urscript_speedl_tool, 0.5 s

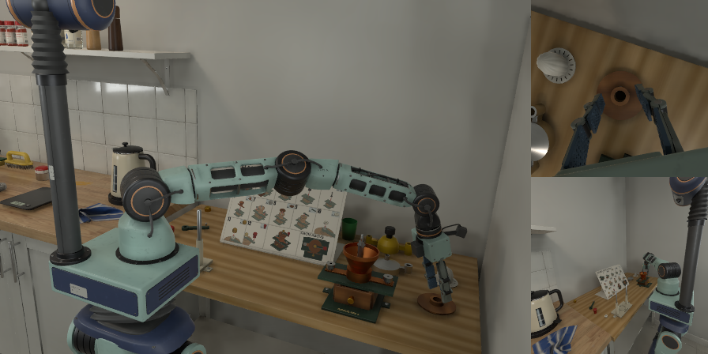R 505 646 1093, 30 95 6, 18 1 -98, 60. Base. Camera 706, 1 29 96, 100 -3 0

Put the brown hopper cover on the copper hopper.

speedl(in_tool([-0.015, -0.005, 0.043, 0.00, 0.02, 0.00]), a=5)
rq_move(143)
set_base([0.000, 0.000, 0.000])
